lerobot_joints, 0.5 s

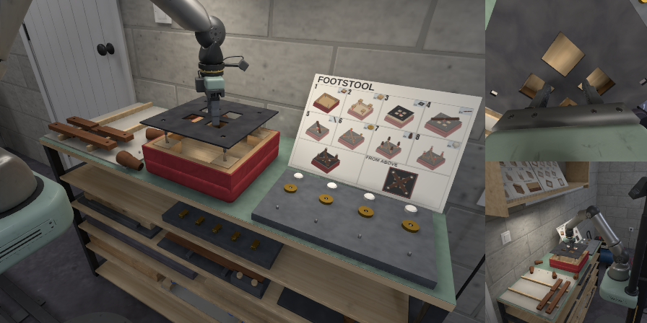R joints 0 32 -27 101 18 51 11, 528 -174 163, 0 0 -100, -71 -70 0, 62. Torso joints 511. Base. Camera -92 -617 457, 76 42 -51, 49 -87 2
{"j1.pos": -0.5, "j2.pos": 32.2, "j3.pos": -26.5, "j4.pos": 101.0, "j5.pos": 17.7, "j6.pos": 51.0, "j7.pos": 11.5, "grip.pos": 56, "t1.pos": 511.1, "forward.pos": 0.0, "left.pos": 0.0, "turn_left.pos": 0.0}

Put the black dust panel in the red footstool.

{"j1.pos": -0.1, "j2.pos": 32.5, "j3.pos": -26.5, "j4.pos": 101.1, "j5.pos": 17.8, "j6.pos": 50.6, "j7.pos": 11.1, "grip.pos": 47, "t1.pos": 511.1, "forward.pos": 0.0, "left.pos": 0.0, "turn_left.pos": 0.0}
